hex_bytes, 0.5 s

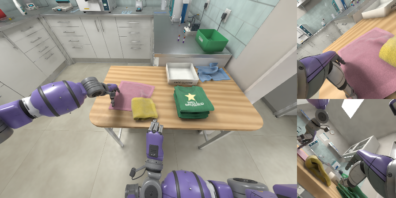R 35 436 187, 25 43 87, -9 -88 46, 17, tips 15 24 125, 16 70 125, 6 43 75, -10 40 66. L -209 494 403, 0 100 1, -13 1 -99, 69, tips 15 11 123, 15 -103 125, 6 -43 74, -10 -40 66. Base. Head 0 52. Camera 1309, 0 78 62, 100 0 0

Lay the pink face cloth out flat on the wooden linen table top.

8148348108518087EBD068008008008008008008008008008008008007DC7E97F680C8018154D08008008007F87E77FF800800800800800800800800800800800
